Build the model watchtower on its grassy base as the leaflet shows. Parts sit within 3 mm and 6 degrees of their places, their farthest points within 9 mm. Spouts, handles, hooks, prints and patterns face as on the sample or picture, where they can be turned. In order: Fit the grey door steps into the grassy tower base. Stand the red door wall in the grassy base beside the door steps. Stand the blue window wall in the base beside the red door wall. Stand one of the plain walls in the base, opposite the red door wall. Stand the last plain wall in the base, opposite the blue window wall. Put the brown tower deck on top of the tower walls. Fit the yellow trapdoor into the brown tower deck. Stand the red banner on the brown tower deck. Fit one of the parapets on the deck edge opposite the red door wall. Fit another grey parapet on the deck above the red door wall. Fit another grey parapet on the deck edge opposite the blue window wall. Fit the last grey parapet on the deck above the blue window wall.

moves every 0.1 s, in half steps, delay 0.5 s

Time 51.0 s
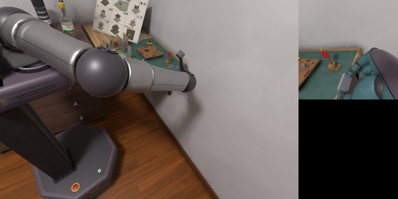C547 R544611413449549571581499559015t515526624i515568625m507545563r490543556l478542551e485549312

R437506606
R435510608498500501500
R437512608
R437516608
R439520605
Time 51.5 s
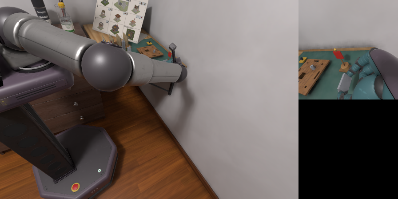C547 R535611429449550570581500559015t515526624i515568625m507545563r490543556l478542551e488548316

R441526600498498501500
R451530580
R463530559
R479522532
R488510515
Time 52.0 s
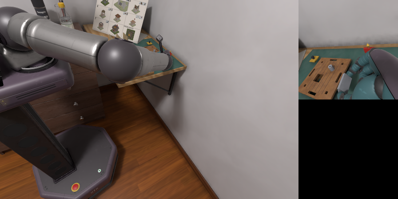C547 R522614451449550570581501559015t515526624i515568625m507545563r490543556l478542551e493551327

hold
hold
hold
hold
hold
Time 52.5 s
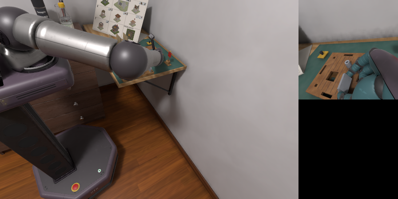C547 R516619463448550569580502560015t515526624i515568625m506545563r490543556l478542551e496556335

hold
hold
R497502499503500501500
R497506499
R500508500505500503500
R500506500
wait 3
Rt501505499i501496499
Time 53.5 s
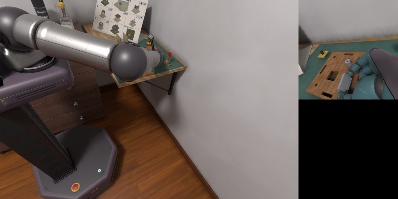C547 R515620463448549569580501560015t515526624i515568625m507545563r490543556l478542551e496558335

Rt499500500i500499500
Rt500498500i500502500
Rt500496500i500504500
Rt500492500i500508500m500499503r500499502l500499501
Rm500500506r500498506l501497503
Rt500495500i500504500m500498507r500499504l501498505
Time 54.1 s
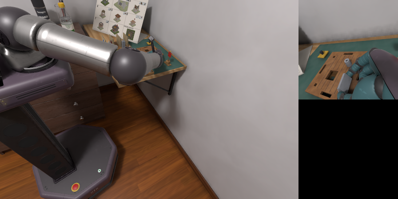C547 R516621463447548570580501560016t515525624i515569625m506545563r490543556l478542551e496560334

Rm500500506r501497504
Rm500500505r500499505
Rl500501503
Rm500500502
R497496499r500500502l500500502
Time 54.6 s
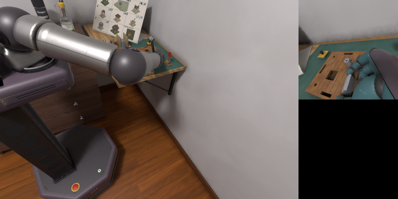C547 R515621463447548570580501560028t514517625i515577625m507544568r490541560l478539554e496560334

R497490499497500499500m500500501
R496478499497500497500r500500501l501500501
R494470502489500491500l501500501
R495468504480500486500
R493472504472498480500l500499501
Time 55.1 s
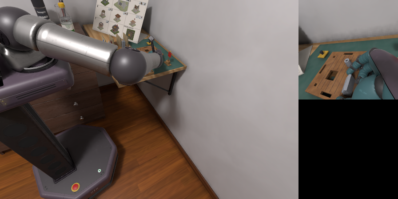C547 R515620463447548570580501560028t515516625i515577625m506544574r490540565l478540558e496560334

R493476504466500475500
R493478504465500472500
R495480504463500470500
R495484504463500470500
R495486504463500470500
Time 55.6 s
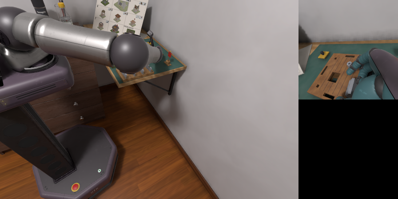C547 R515616464450556566580501559029t515516625i515577625m506544574r490540566l479540559e496551336

R495486504463500470500
R495486504463500470500
R497486503461500471500
R497488503461500471500
R497488505463500470500
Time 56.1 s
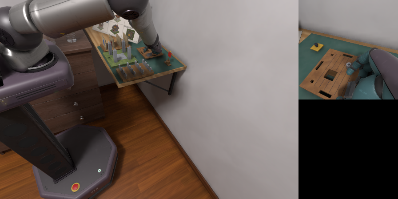C547 R514614464464581547580501559029t515516625i515577625m506544574r490540566l478539560e492517356

R497490505463500470500
R497492503463500470500
R497492503463500470500
R497492503463500470500
R497494505461500471500
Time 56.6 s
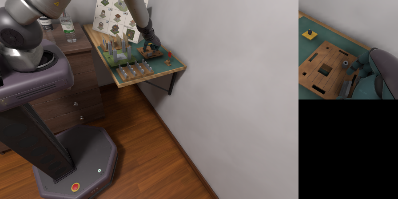C547 R514613464482596522580501559029t515516625i515577625m506544574r490540566l478539560e474496385

R496496506461500471500
R496498506461500471500
R497500503460500469500
R497500503460498469500
R497502503461500471500
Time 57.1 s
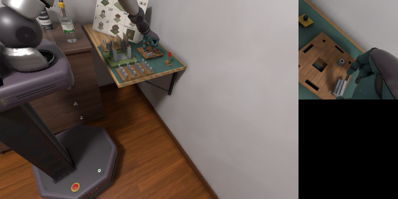C547 R515612464502600496581501559029t515516625i515577625m506544574r490540566l478539560e445493415

R497502503463500470500
R498506501468500473500
R498508501473498477500
R500506500482500485500
R500504500
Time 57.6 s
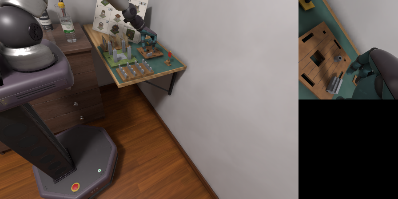C547 R515612464522593470581501559029t515516625i515577625m506544574r490540566l478539560e417509436

hold
hold
hold
hold
hold
